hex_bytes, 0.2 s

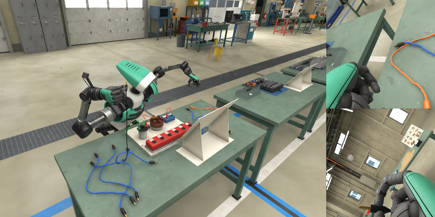R -151 392 896, 93 -21 31, 32 1 -95, 0, tips 17 34 107, 25 55 108, 7 45 63, -10 43 56, -22 42 51. L 304 725 1728, 0 100 0, -99 0 11, 16, tips 18 -25 106, 17 -68 108, 6 -44 74, -10 -40 66, -21 -39 60. Base. Camera 917, 2 48 88, 100 -4 0

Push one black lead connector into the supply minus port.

9C57478278F58AD833FFF800800800800800800800800800800800800800800800800800800800800800D59800800800800800800800800800800800800800800800800800800
